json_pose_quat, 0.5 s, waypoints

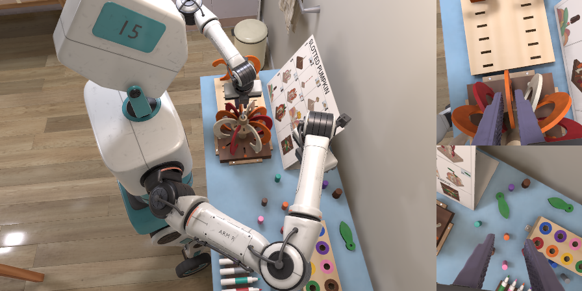R 443 -280 304, 14 0 -99, 0 -100 0, 47. L 421 119 150, 9 24 -97, 94 -34 0, 19. Base. Camera 83 -537 1138, 16 47 -87, 91 -41 -6
{"right": {"position": [0.443, -0.280, 0.304], "rotation": [0.001, -0.998, 0.002, -0.069], "gripper": 0.047}, "left": {"position": [0.421, 0.119, 0.150], "rotation": [0.075, -0.812, -0.569, -0.107], "gripper": 0.019}, "base": [0.000, 0.000, 0.000]}

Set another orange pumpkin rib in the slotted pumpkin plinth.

{"left": {"position": [0.421, 0.119, 0.210], "rotation": [0.072, -0.813, -0.568, -0.107]}, "base": [-0.001, 0.000, 0.000]}
